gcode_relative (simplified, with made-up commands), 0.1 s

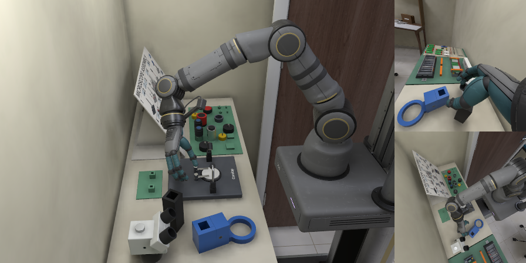R 460 102 1025, -45 29 -84, 53 85 0, 48, tips 13 9 105, 20 70 106, 6 70 106. Base. Camera 468 766 1597, -4 -82 -57, -100 6 -2

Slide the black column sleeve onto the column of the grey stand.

G91 G1 X9.0 Y-4.3 Z-5.5 A1.7 B2.7 C-0.3 S57.8
